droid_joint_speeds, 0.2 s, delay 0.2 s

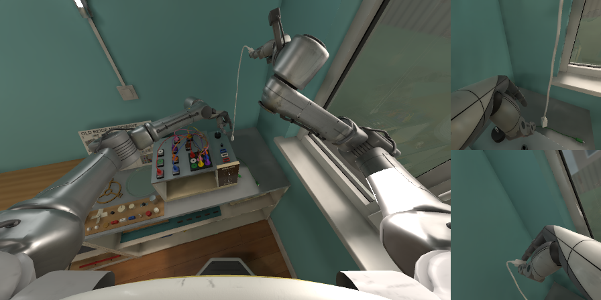R joints 59 39 -39 128 7 -95 129, 679 -98 1480, 71 58 -39, 67 -72 16, 1, tips 17 39 134, 18 63 135, 7 48 69, -11 47 61. L joints 61 28 -57 73 77 -46 26, 755 -15 1093, -24 -42 -87, -87 50 0, 22, tips 14 -24 134, 16 -78 135, 7 -47 80, -11 -43 72. Torso joints 941. Base. Head 0 49. Camera 136 0 1637, 66 0 -75, 0 -100 0

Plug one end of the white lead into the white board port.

[0.00, 0.00, 0.00, 0.00, 0.00, 0.00, 0.00, 1.00, 0.000, 0.000, 0.000, 0.000, 0.000, 0.000, 0.000, 0.000, 0.000, 0.000, 0.000, 0.000, 0.00, 0.00, 0.00, 0.00, 0.00, 0.00, 0.00, 0.79, 0.000, 0.000, 0.000, 0.000, 0.000, 0.000, 0.000, 0.000, 0.000, 0.000, 0.000, 0.000, 0.000, 0.000, 0.000, 0.00, 0.00, 0.00]
